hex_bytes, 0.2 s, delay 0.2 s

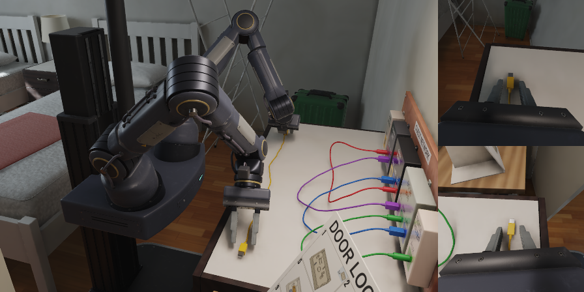R 57 585 682, -10 74 -66, -99 0 14, 36. L 263 585 1324, 24 67 70, 95 0 -32, 34. Base. Camera 610, 0 44 90, 100 0 0

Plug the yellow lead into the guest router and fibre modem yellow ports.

800800810800800800AB17FE7FF80E800800800AFB800800800
